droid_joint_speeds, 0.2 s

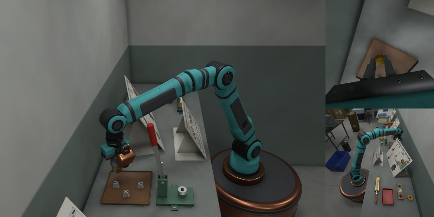R joints -32 25 77 0 77 -94, 772 447 62, 0 1 -100, -81 -59 0, 23. Base. Camera 599 1356 795, -2 -89 -45, -100 3 -1

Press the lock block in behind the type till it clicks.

[0.00, -0.01, -0.02, 0.00, 0.03, 0.00, 0.87, 0.000, 0.000, 0.00]
